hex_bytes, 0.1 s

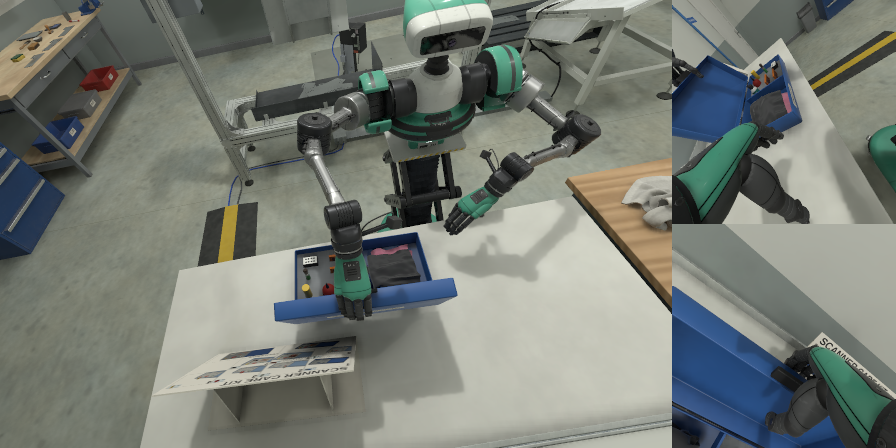R -35 680 309, -1 100 8, 7 8 -99, 61, tips 15 9 124, 21 85 125, 4 85 125, -13 85 122, -28 88 109. L 293 814 606, 0 100 0, 96 0 29, 96, tips 15 12 123, 21 -106 124, 4 -106 125, -13 -106 122, -28 -103 103. Base. Camera 1781, -11 78 61, 99 14 0

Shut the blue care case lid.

8077CC7E47D97FE7E27CF8008538008007D68008007E28008008008007FF8187FF800800800800800800000800800800800800800800800800800800800800800800800800800
